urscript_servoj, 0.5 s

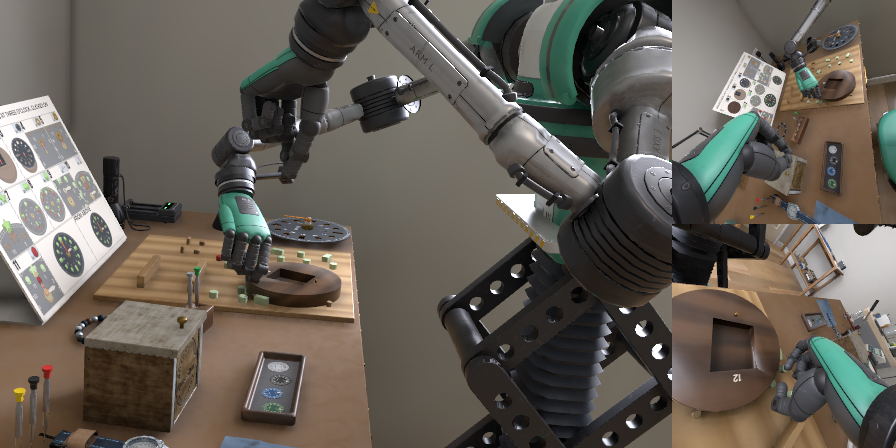R joints 63 35 -78 78 105 -66 -93, 469 -70 813, 14 9 -99, -51 86 0, 10, tips 17 28 105, 18 64 106, 6 43 73, -10 40 65, -21 39 59. L joints 26 58 -2 124 86 -89 -15, 402 234 1062, 0 0 -100, -57 82 0, 0, tips 14 -41 123, 18 -52 126, 6 -44 68, -10 -42 60, -21 -40 54. Torso joints 291. Base. Camera 386 1011 1206, -5 -97 -26, -99 3 10
servoj([1.1029, 0.6134, -1.3615, 1.3627, 1.8248, -1.1501, -1.6240]) # right
rq_move(228) # right
set_thumb([0.017, 0.028, 0.105]) # right
set_index([0.018, 0.064, 0.106]) # right
set_middle([0.006, 0.043, 0.073]) # right
set_ring([-0.010, 0.040, 0.065]) # right
set_little([-0.021, 0.039, 0.059]) # right
servoj([0.4564, 1.0100, -0.0266, 2.1695, 1.5090, -1.5571, -0.2688]) # left
rq_move(255) # left
set_thumb([0.014, -0.041, 0.123]) # left
set_index([0.018, -0.052, 0.126]) # left
set_middle([0.006, -0.044, 0.068]) # left
set_ring([-0.010, -0.042, 0.060]) # left
set_little([-0.021, -0.040, 0.054]) # left
set_torso([0.291])
set_base([0.000, 0.000, 0.0000])

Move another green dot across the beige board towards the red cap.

servoj([1.1564, 0.3858, -1.4190, 1.0918, 1.8481, -1.3332, -1.6761]) # right
rq_move(224) # right
set_thumb([0.017, 0.028, 0.106]) # right
set_index([0.017, 0.067, 0.107]) # right
set_middle([0.006, 0.043, 0.075]) # right
set_ring([-0.010, 0.040, 0.066]) # right
set_little([-0.021, 0.039, 0.060]) # right
servoj([0.4522, 1.0094, -0.0247, 2.1680, 1.5092, -1.5552, -0.2716]) # left
set_thumb([0.015, -0.043, 0.122]) # left
set_index([0.019, -0.049, 0.125]) # left
set_base([0.000, 0.000, 0.0003])
